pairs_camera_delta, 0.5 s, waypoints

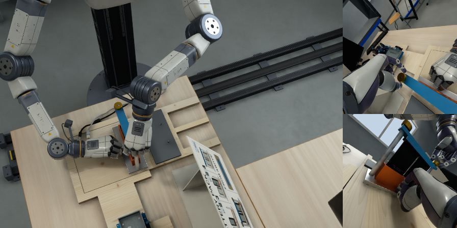R -182 127 1419, 64 31 70, 76 -40 -51, 0, tips 21 44 80, 17 48 124, 6 44 74, -10 40 66, -23 39 60. L -117 111 1250, -3 49 87, 22 -85 48, 9, tips 0 -29 124, 30 -61 125, 6 -45 70, -10 -42 62, -22 -41 56. Camera 1340, 2 -49 -87

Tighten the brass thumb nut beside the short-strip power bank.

R: position x=-2 y=+6 z=+11 rotation rx=+0.1 ry=-0.9 rz=+0.5 thumb thumb_x=+0 thumb_y=+0 thumb_z=+0 index index_x=+3 index_y=-15 index_z=-7 middle middle_x=+0 middle_y=+0 middle_z=+0 ring ring_x=+0 ring_y=+0 ring_z=+0 little little_x=+0 little_y=+0 little_z=+0 | L: position x=+0 y=+2 z=+0 rotation rx=+0.1 ry=+0.0 rz=+0.1 grip=-9 thumb thumb_x=+17 thumb_y=-14 thumb_z=-4 index index_x=-13 index_y=+14 index_z=-5 middle middle_x=+0 middle_y=+0 middle_z=+0 ring ring_x=+0 ring_y=+0 ring_z=-1 little little_x=+0 little_y=+0 little_z=+0
